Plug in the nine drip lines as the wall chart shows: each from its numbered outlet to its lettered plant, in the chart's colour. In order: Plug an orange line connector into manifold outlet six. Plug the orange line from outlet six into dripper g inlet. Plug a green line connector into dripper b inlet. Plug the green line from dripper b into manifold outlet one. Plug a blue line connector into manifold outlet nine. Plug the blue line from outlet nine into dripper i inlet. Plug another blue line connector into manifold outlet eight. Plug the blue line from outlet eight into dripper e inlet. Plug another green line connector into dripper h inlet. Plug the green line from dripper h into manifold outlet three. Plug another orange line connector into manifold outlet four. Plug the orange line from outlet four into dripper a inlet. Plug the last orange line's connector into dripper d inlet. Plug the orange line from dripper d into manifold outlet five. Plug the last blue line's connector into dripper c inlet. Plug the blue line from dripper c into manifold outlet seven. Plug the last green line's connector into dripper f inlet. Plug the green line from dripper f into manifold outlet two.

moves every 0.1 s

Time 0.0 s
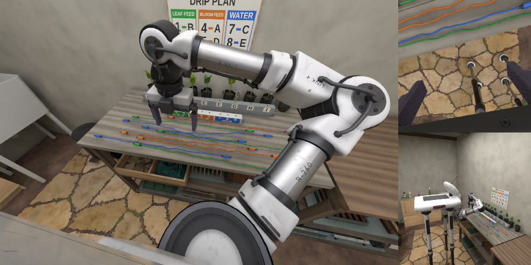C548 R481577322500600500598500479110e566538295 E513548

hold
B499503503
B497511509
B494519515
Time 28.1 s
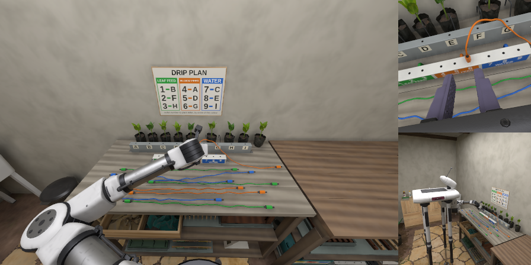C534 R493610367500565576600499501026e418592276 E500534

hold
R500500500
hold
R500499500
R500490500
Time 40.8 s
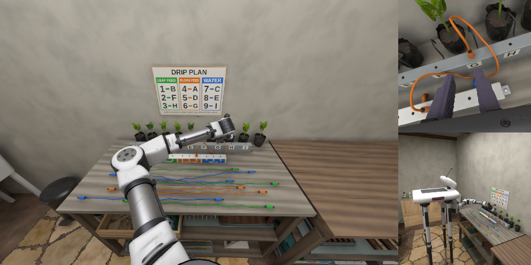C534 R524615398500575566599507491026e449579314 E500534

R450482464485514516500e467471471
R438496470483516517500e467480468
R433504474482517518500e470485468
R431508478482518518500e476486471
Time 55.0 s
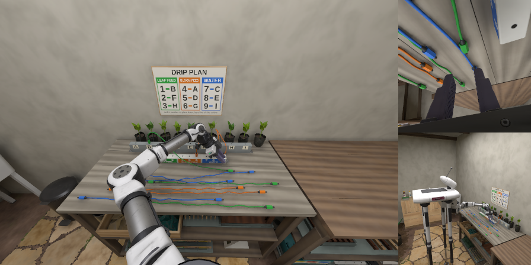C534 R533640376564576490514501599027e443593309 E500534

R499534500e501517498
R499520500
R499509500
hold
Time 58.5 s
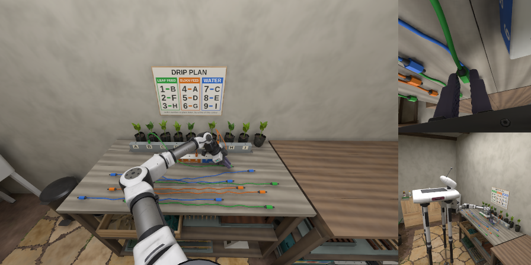C534 R542649376564576491513500599015e448600312 E500534

R508517496e504504502
R507518496e503504501
R502514498501500500516
R500508500
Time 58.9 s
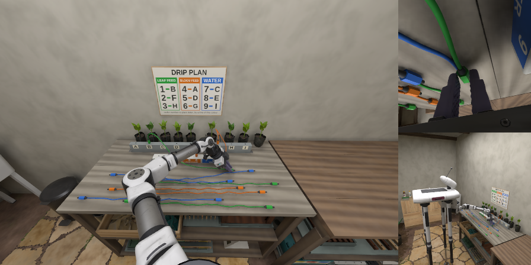C534 R545656375564577492513500599015e449602312 E500534

R500503500
hold
hold
hold
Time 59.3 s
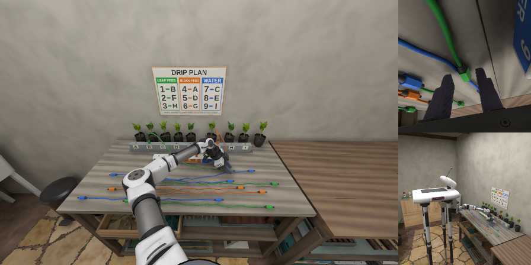C534 R545657375563577492513500599031e449602312 E500534

R499498500500500501494
R497489501
R494481501
R484479503499500499500
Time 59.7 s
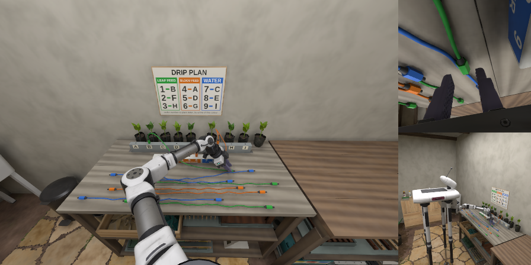C534 R543653375563577492513500599029e449600312 E500534

R475482504
R475489504500500499500
R482496503
R491500502e496498497
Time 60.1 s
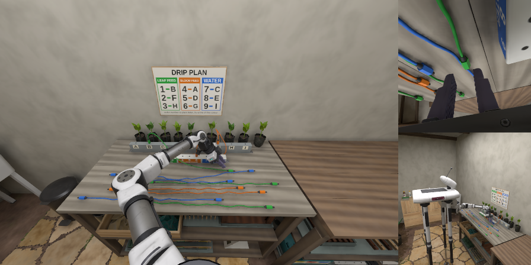C534 R534647377564576492513500599025e444599308 E500534

hold
hold
hold
R508502499500499500500
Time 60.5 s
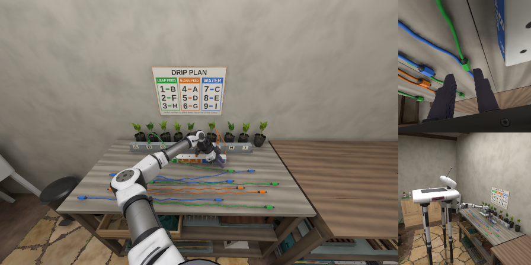C534 R533648377564577492513500599025e444598308 E500534

R517506498500498500500
R523511498500497500500
R524516498500497500500
R519518498e509507505
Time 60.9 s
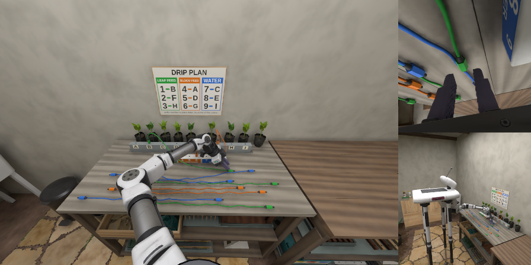C534 R542652376564577494509500600025e447601311 E500534

R511518499e506506503
R504514500e504505502
R501510500
R500505500
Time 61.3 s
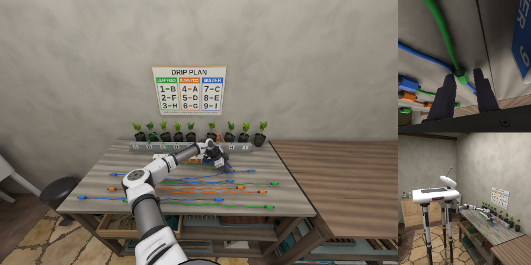C534 R545658376564576494509500600025e449603312 E500534

hold
hold
R500504500500500501475
hold
hold
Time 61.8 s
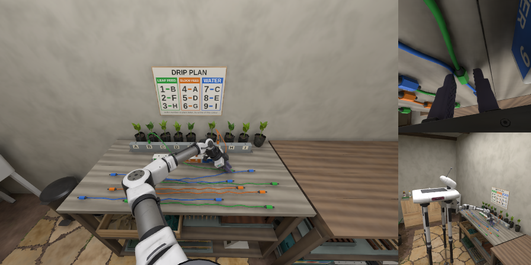C534 R545658376564576494509500600022e449603312 E500534

R500503500500500500500
hold
hold
R500501501
R498497502
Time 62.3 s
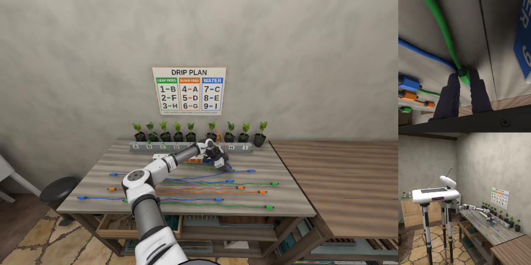C534 R545658376564576494509501600015e449603312 E500534

R497491502
R496484501
R495482500
R496485500
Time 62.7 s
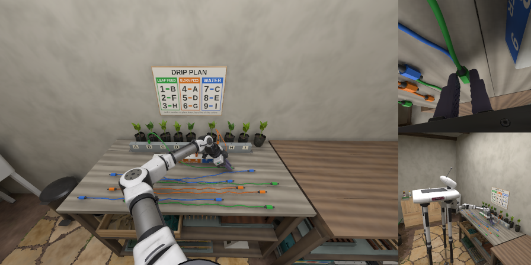C534 R543652376564576495508500600015e448600311 E500534

R498490500
hold
hold
hold
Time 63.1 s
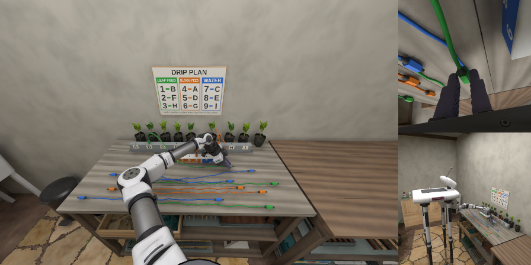C534 R543649376564576494509500600015e447599311 E500534

R500487500
R500471500e498482502
R499455500e497473502
R498444500501501501500e498467502
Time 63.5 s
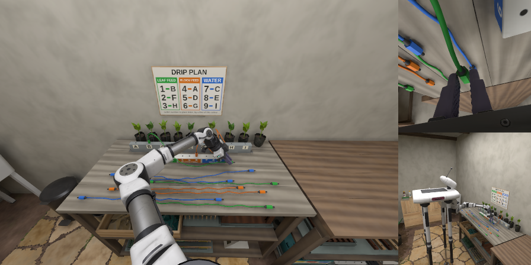C534 R542638376564576495508500600015e446592311 E500534

R493439501505505505500
R483441502510510510500
R465452503514514514500
R448464504516516516500e487463485
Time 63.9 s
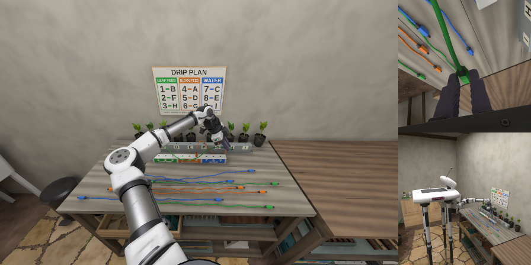C534 R534614377553585498522489597015e445576311 E500534

R437477506518517517500e481470479
R433486507519518518500e478477475
R432491507519518518500e477483473
R432492507519518519500e476484469
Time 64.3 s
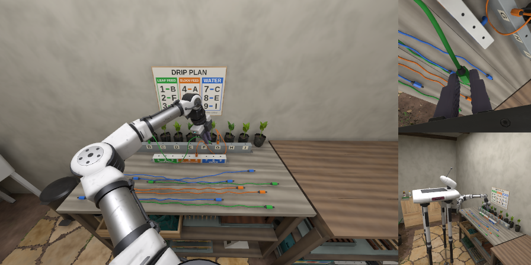C534 R506606379530595512551473582015e436565300 E500534

R433491507520519519500e476487467
R434490507520519519500e476491465
R435491508520519519500e476496463
R435490508520518519500e477500462
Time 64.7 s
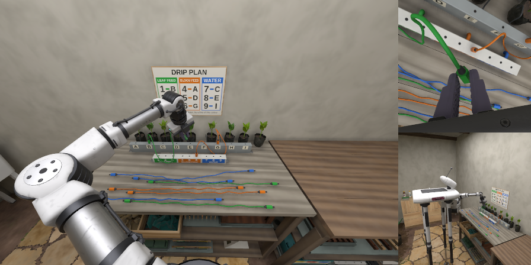C534 R477602381509593535579472554015e426561285 E500534

R434489508520518519500e477505459
R434491508520519518500e478511458
R436501510519518517500e480520461
R440513512518517517500e482530464
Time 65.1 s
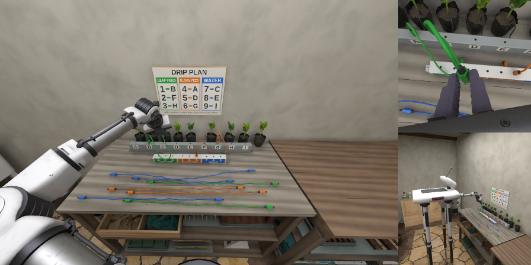C534 R449599385498580560596485523015e416566268 E500534

R454532514518516516500e486539472
R471549515516514514500e490544479
R487560515511510510500
R497563513506506505500e501543502
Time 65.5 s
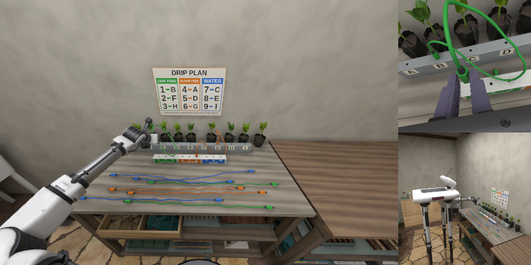C534 R434618390496565576600503502015e412585259 E500534

R501558511503502502500e503536505
R502548509e504527507
R501534506
R501522504
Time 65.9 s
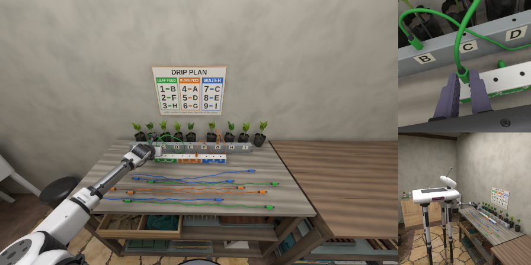C534 R434638394497563578600505500015e414596261 E500534

R500511502
R501504500
hold
R500500500
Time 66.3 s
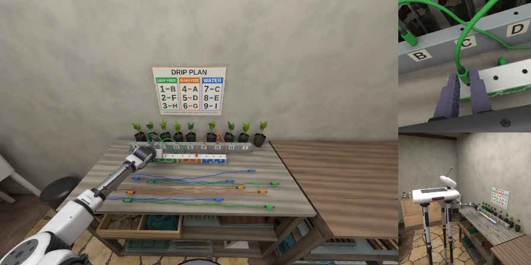C534 R434641394496563578600505500015e414598262 E500534

hold
hold
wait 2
R499502500
R499505500501500499500
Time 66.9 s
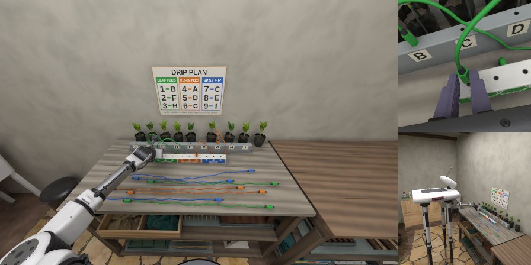C534 R434641395497563578600505500015e414598262 E500534

R499506500
R499506500
R500508500
R500511500
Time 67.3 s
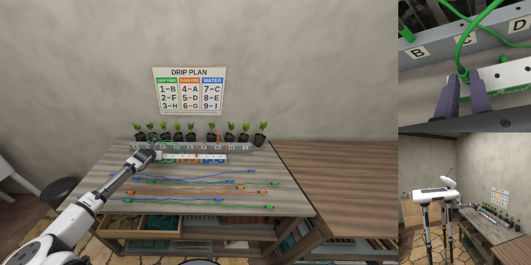C534 R434644395497562578600504500015e415601262 E500534

R500508500
hold
hold
hold
R500507500
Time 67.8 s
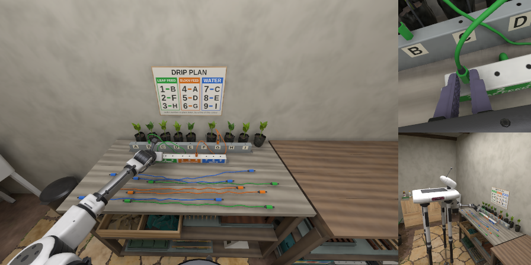C534 R434646395497562579600504500015e415602261 E500534

R500511500
R500513500
R500514500
hold
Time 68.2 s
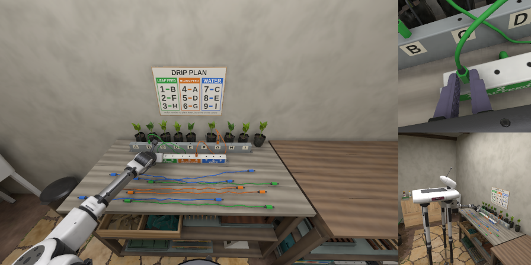C534 R434647395497561580600505500015e415605261 E500534

hold
R500504501
R500499501e499492503
R500498500e499491503
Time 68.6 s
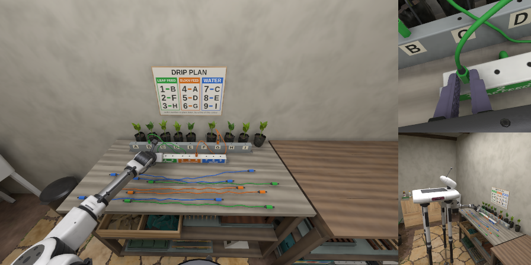C534 R434647394497562579600504500015e415603261 E500534

hold
hold
hold
R500498500501500500512
hold
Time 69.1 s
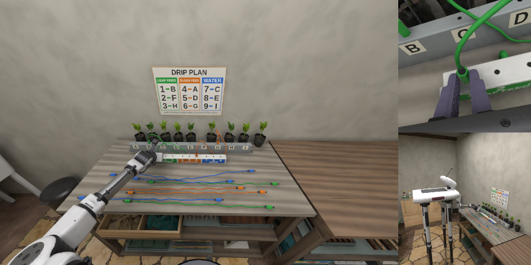C534 R434647394497562578600504500015e415602261 E500534

hold
hold
hold
hold
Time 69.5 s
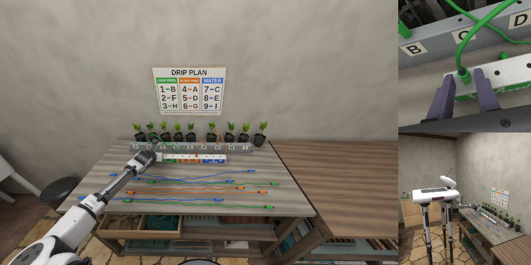C534 R434647394497562579600504500027e415603261 E500534

R500495495
R500486487
R500473477500500500497
R501462467e490475469
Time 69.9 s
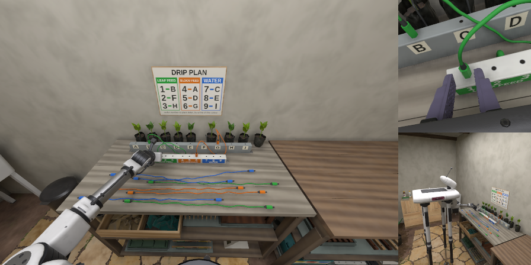C534 R434641389497562579600504501027e413600256 E500534

R506456461497497497500
R515456459491492491500
R531464466486488487500e497465498
R549476478484486484500
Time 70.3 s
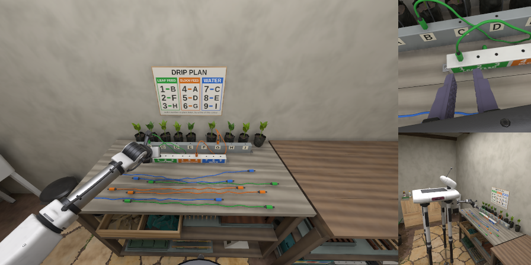C534 R441622373496570571599494511024e411586248 E500534

R563487490483485483500e506478541
R568495497483484482500e511483552
R568499499482483481500e516487556
R568501500481482480500e521491557
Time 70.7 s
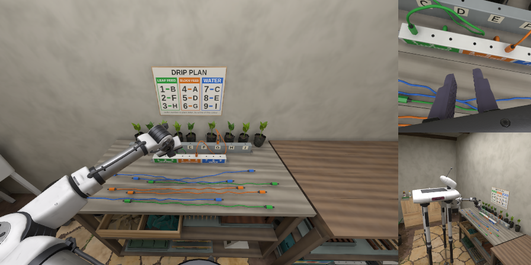C534 R469619371503585552588473538024e415579268 E500534

R569499501481482480500e524497555
R568499500481482480500e526500550
R568498500481482480500e528505547
R568497500481482480500e528509542
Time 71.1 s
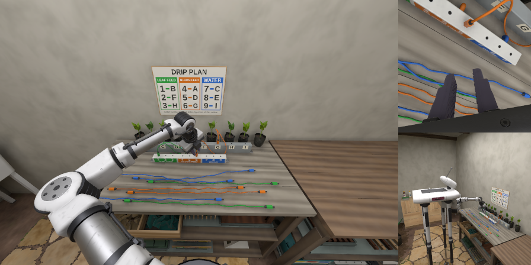C534 R498619371520593529564465568024e426578290 E500534

R568498501481482480500
R569498502482481479500
R570496502482481480500e530513531
R570496502482483481500e530511527
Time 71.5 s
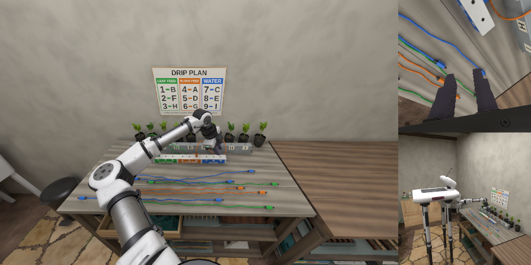C534 R529618373543590512531473591024e439584306 E500534

R569499502483484481500e530517524
R568507503485484482500e530522521
R558522503486485483500e523531513
R542540502487486485500e515541504
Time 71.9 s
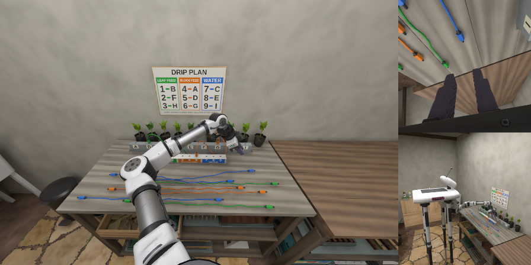C534 R557621374563577504504491600024e452593315 E500534

R525551502490490488500e507543496
R510553501496495494500
R501545500
R499532500
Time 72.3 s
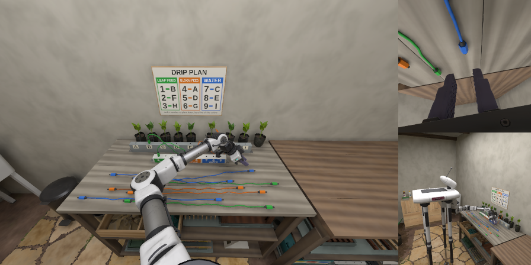C534 R564642374571571504494501600024e455608313 E500534

R499519500
hold
R499502500
hold
hold
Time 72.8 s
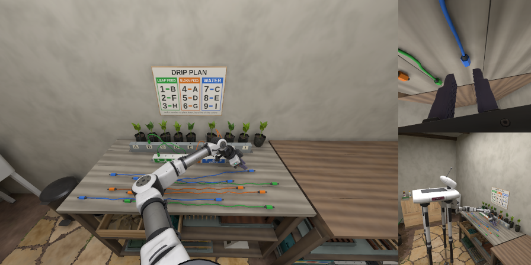C534 R563647375571571504494500600024e455611313 E500534

R508503501
R517507502
R524514502500501500500e518503509
R525518503e520505509
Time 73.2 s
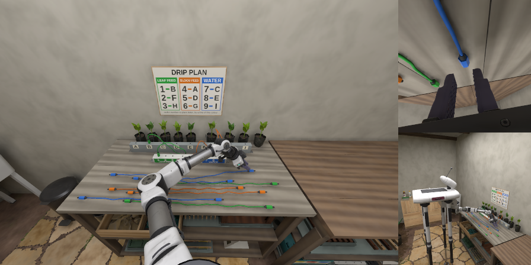C534 R569651375571571504494500600024e460612315 E500534

R519520502e516508505
R511520501e510509501
R505515500e506507500
R502510500e502505499
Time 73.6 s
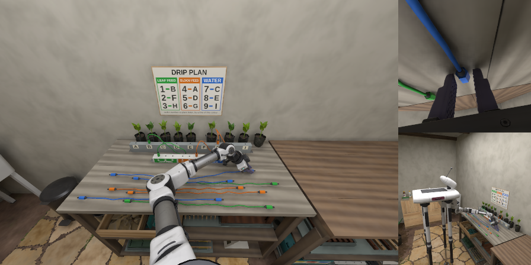C534 R575659376570571504495500600024e465615316 E500534

Re500502499
hold
R500504500500500500476
hold
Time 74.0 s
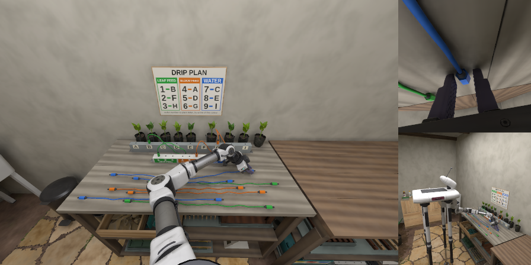C534 R575659376571570504495500600024e465616316 E500534

hold
hold
R500504501500500501500
hold
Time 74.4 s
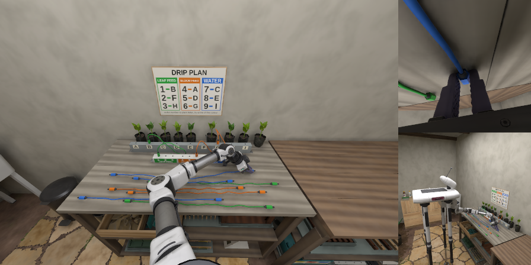C534 R575659376571570503495500600015e465616316 E500534

R500502501
R499498501
R497491500
R495483500
R495482500
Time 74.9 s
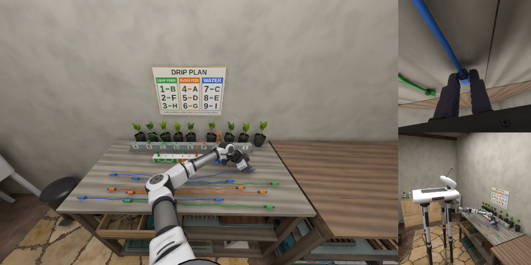C534 R574655376571571504495500600015e464614316 E500534

R496486500
R498491500
R499495500
hold
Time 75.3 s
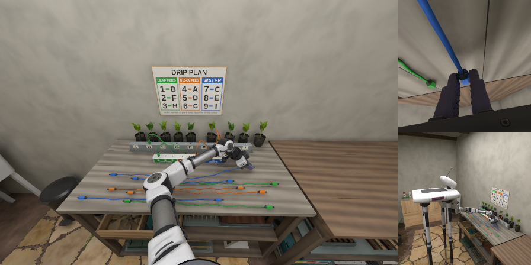C534 R573651376571571504495500600015e463613316 E500534

hold
hold
R500487500e498489503
R500472500501501501500
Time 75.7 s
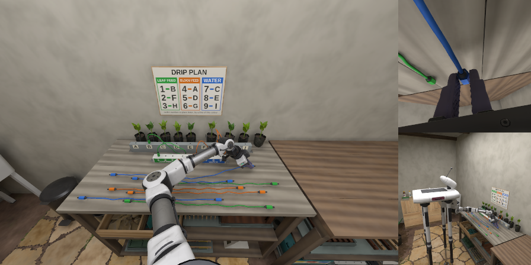C534 R573647376571571504495500600015e462611317 E500534

R497460500505505506500
R493456501510511511500
R485460503515516515500e503456510
R478468504518519518500e500454506
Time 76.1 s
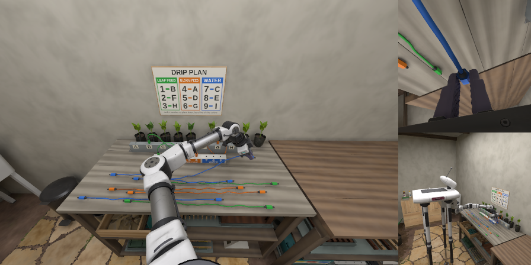C534 R568629377558581505514484598015e463596321 E500534

R473474505519519519500
R471478506519520520500
R470481507519520520500
R470481508520520520500
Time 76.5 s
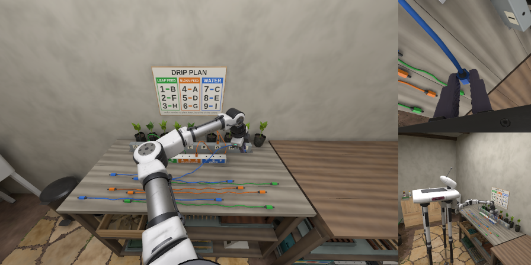C534 R556620379535592517549467580015e461580321 E500534

R471481508520520520500e493467493
R472481508519519519500e492467491
R471481508519519519500
R471481509519520520500
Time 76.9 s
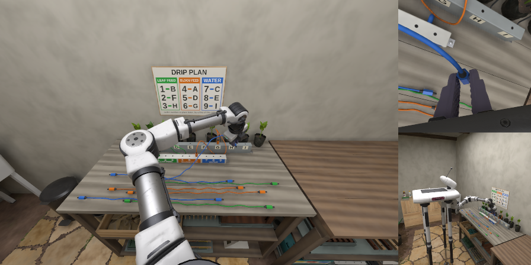C534 R543611382515592537579467551015e458566317 E500534

R470486511519520520500
R471494512520519519500e484483485
R477510514520519519500e486490488
R485526515519519519500e492501495
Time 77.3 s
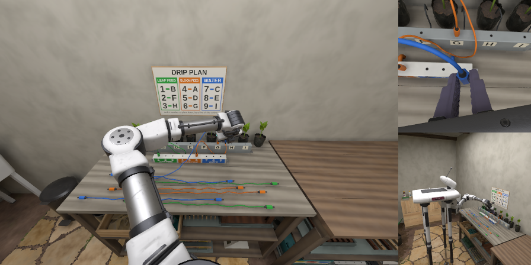C534 R532612388503580560597484517014e452559312 E500534

R493541515516517516500e497512502
R498549514512513512500e500519506
R500550512507507506500e504525509
R501546510503502502500e504529509
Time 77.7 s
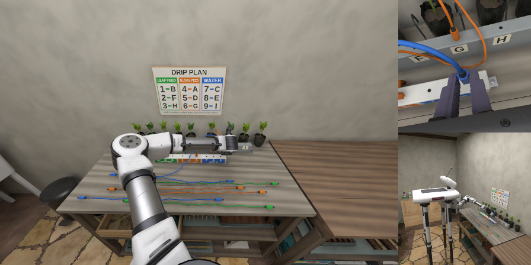C534 R531632394501571571600498500014e452567313 E500534

R501535507e504523507
R501523504e503513504
R500511502e502505502
Re499502500
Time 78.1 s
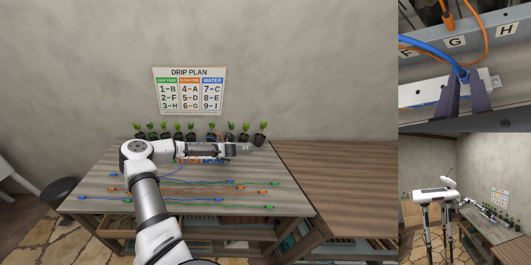C534 R531641395501570571600498500014e453574316 E500534

hold
hold
hold
hold
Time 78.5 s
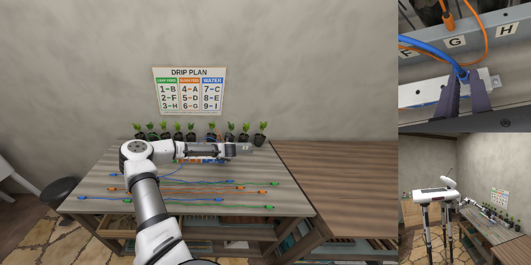C534 R531641395501571571600498500014e453574316 E500534

hold
hold
hold
hold
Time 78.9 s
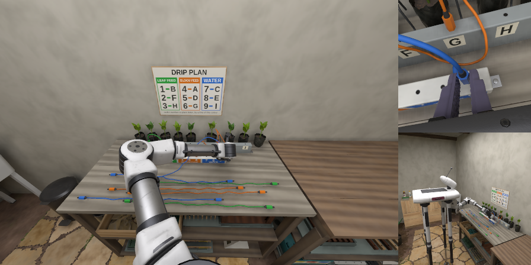C534 R531641395501571571600498500014e453574316 E500534

R500503501
R501506502
R501507501
R501507500
